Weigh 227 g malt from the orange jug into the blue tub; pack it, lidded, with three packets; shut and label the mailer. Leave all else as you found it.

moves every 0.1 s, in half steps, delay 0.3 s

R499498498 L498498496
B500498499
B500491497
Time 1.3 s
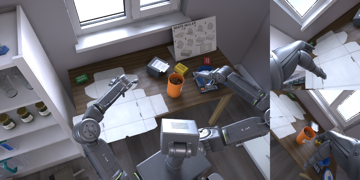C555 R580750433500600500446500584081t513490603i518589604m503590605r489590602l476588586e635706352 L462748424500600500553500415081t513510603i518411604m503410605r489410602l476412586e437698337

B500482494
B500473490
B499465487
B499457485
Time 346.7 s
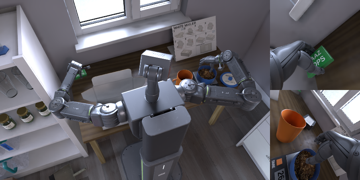C555 R601774483493600505422491562061t512502605i518575605m503576605r489576602l477575592e630733394 L384790489498600501538502408054t513498605i518432605m503432605r490432602l477435591e382747392

L494414364490542522500
L481416365487542524500
L476420363484544523500
L475430357482548519500e539450371
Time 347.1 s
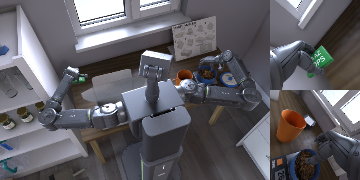C555 R601774483493600505422491562061t512502605i518575605m503576605r489576602l477575592e630733394 L387776467489599503516505401054t513498605i518432605m503432605r489432602l477436591e378737369

L482444352481550511500
L500468348483554497500
L520492348486558484500
L541514355491560471500e577490389
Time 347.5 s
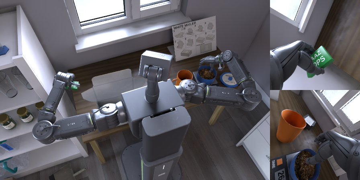C555 R601774483493600505422491562061t512502605i518575605m503576605r489576602l477575592e630733395 L384762444475597500490498401054t513498605i518432605m503432605r489432602l477436591e382727347

L556530368498556461500e572508409
L558532396501546460500
L549530424502534466500
L530518455501522479500
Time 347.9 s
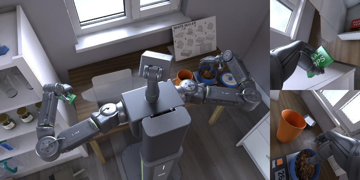C555 R601774482493600506422491562061t512502605i518575605m503576605r489576602l477575592e630733395 L386760418480598500458491410054t513498605i518432605m503432605r489432602l477436591e394722326

L515510480499510489500
hold
hold
hold
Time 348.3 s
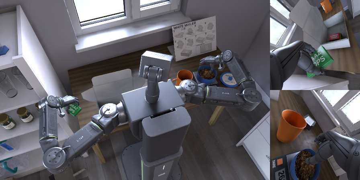C555 R601774482493600506422491562061t512502605i518575605m503576605r489576602l477575592e630733395 L395765403499600503438502422054t513498605i518432605m503432605r489432602l477436591e403724316

hold
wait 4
B496500496
B485499485
L501500497 B470499470
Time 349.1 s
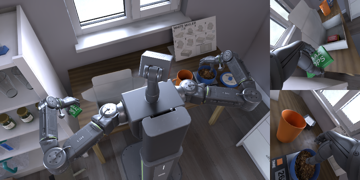C555 R601774482493600506422491562061t512502605i518575605m503576605r489576602l477575592e630733395 L396765402501600503437503422054t513498605i518432605m503432605r489432602l477436591e403724316

B457499456
B448500447
B445500444
B448499447
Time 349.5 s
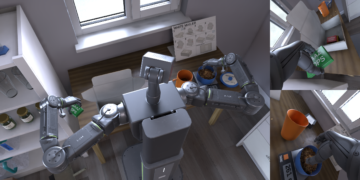C555 R607774474494600505425492565061t512502605i518575605m503576605r489576602l477575592e633733383 L399766403502600502434503425054t513498605i518432605m503432605r489432602l477436591e403724315

B457499455
B469500468
B484500484
hold
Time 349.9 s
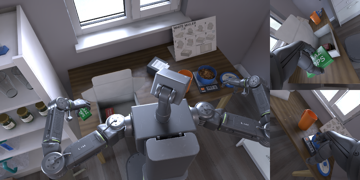C555 R630773434494600507436491576061t512502605i518575605m503576605r489576602l477575592e640733343 L413765397502600503423503437054t513498605i518432605m503432605r489432602l477436591e402724311

hold
hold
hold
hold
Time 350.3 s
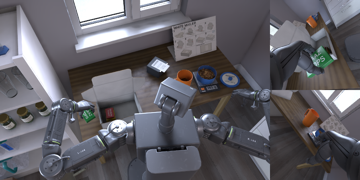C555 R636773418495600508441491580061t512502605i518575605m503576605r489576602l477575592e641733327 L417765395502600503419503441054t513498605i518432605m503432605r489432602l477436591e401724310

hold
hold
hold
L521510517500508500500
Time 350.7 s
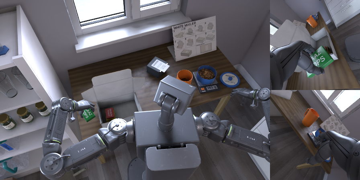C555 R636774419495600507441491580061t512502605i518575605m503576605r489576602l477575592e641733327 L417765396502600502419503441054t513498605i518432605m503432605r489432602l477436591e401724310

L545522534498518501500t501489501
L573536557499528503500
L590546571497534503500
L599554575499536503500
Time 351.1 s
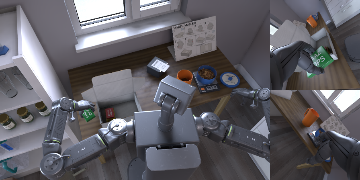C555 R636774419495600507441491580061t512502605i518575605m503576605r489576602l477575592e641733327 L418766396502600502419503442054t513498605i518432605m503432605r489432602l477436591e401724311

L595558571498536501500
L570568551500526500500
L541578532500516500500
L517580514
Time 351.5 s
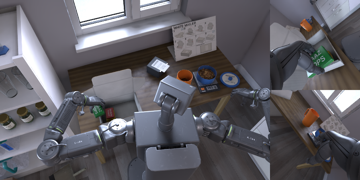C555 R636774419495600507441491580061t512502605i518575605m503576605r489576602l477575592e641733327 L431773407500600500409500458054t513498605i518432605m503432605r489432602l477436591e393726328

L504574505
L500560500t499489500
L500548500
L500538500
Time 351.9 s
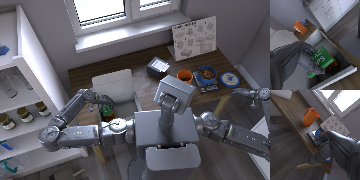C555 R636774420495600507441491580061t512502605i518575605m503576605r489576602l477575592e641733327 L441786414500600499405500469054t513498605i518432605m503432605r489432602l477436591e389729343

L499532498
L499522498
hold
hold
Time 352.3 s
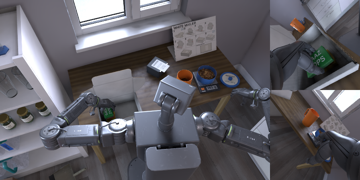C555 R636774420495600507441491580061t512502605i518575605m503576605r489576602l477575592e641733327 L441795415500600500405500469054t513498605i518432605m503432605r489432602l477436591e389730346

hold
R507508525500506500500t500505500i500494500m500495500r500495500l499497500 Lt500494501i500504500m500501500r500501500
R514518553497514499500l499497500 Lt500499500i500499500m500499500r500500501
R523530588497524499500t500505500m500495500r500495500l499498500 Lt500501500r500499500l500499500
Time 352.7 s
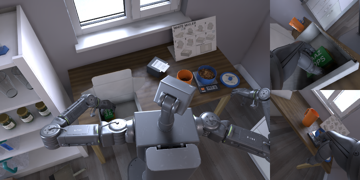C555 R636774419495600507441491580061t512502605i518575605m503576605r489576602l477575592e641733327 L441798415500600500405500469054t513499605i518433605m503432605r489432602l477436591e389731346

R530538612497532497500t500501500i500499500m500499500r500497500l500501499 Lt500502500i500498500m500498500r500498500l500498500
R535542627497536497500t500506500i500496500m500498500l500503498 Lt500502500i500498500m500498500r500497499l500497500
R536544633497536497500t500501500i500499500m500499500 L499496498t500502500i500497500m500497500r500497500l500497500
R536544635497536497500t500506500i500497500m500498500l499503498 L499468498t500504500i500490500m500488500r500490500l500490500
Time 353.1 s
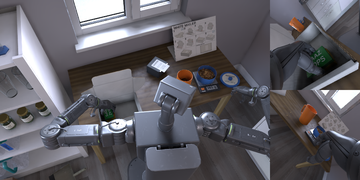C555 R638776427495600506446492584051t513507605i518570605m503571605r489572602l477569593e643732333 L441798415500600500405500469056t513500605i518431605m503431605r489432603l477435591e389731346

R536544635497536497500t500499500i500502500m500499500l499503499 L497434497t500503500i500490500m500488500r500490500l500489499
R537544633497538497500l499503499 L485398492500494500500t500501500m500493500l501491498
R537544633498538496500 L465382486502484499500t500497500l500495498
R536544629498538496500m500501500 L424406474503466497500e518480406
